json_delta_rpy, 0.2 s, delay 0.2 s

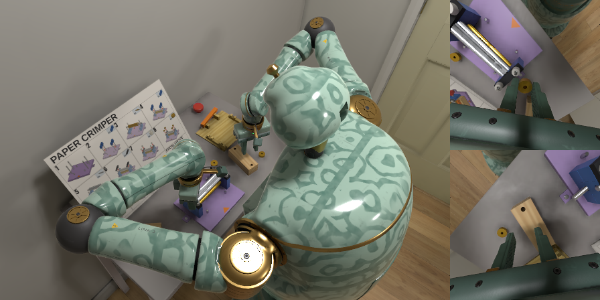R 354 -193 81, 0 1 -100, 51 86 1, 34. L 349 102 126, 0 1 -100, -55 83 1, 22. Base. Camera -37 448 996, 39 -50 -78, -78 -62 1

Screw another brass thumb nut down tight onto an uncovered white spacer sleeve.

{"right": {"position": {"x": -5.0, "y": -16.0, "z": -7.1}, "rotation": {"roll": -0.2, "pitch": 0.0, "yaw": 0.6}, "grip": 0.34}, "left": {"position": {"x": 0.3, "y": -2.6, "z": 1.0}, "rotation": {"roll": 0.0, "pitch": 0.0, "yaw": 0.8}, "grip": 0.10}}
